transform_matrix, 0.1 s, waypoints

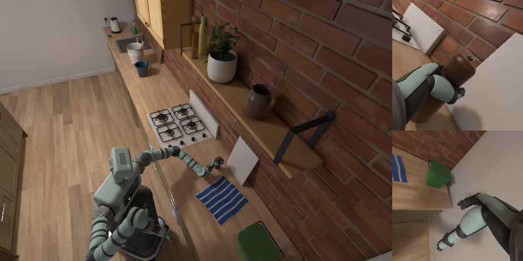R 458 -239 464, 0 0 -100, 100 0 0, 81, tips 13 -10 103, 18 89 104, 3 90 105. L 612 552 106, 94 34 0, 34 -94 0, 6, tips 13 -34 101, 18 -56 103, 4 -50 102. Camera 697 -514 1590, -21 65 -73, 94 34 3
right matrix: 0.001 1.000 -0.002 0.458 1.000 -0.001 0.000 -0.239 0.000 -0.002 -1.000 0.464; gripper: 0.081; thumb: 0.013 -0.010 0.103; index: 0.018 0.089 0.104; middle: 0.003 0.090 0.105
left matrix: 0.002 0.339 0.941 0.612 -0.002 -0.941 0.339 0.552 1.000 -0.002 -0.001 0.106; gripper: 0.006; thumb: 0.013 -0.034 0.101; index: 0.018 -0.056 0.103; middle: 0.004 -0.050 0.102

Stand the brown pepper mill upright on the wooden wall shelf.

right matrix: 0.001 1.000 -0.001 0.457 1.000 -0.001 0.001 -0.239 0.001 -0.001 -1.000 0.464
left matrix: -0.005 0.336 0.942 0.612 -0.006 -0.942 0.336 0.551 1.000 -0.004 0.007 0.131; gripper: 0.000; thumb: 0.015 -0.045 0.096; index: 0.017 -0.050 0.102
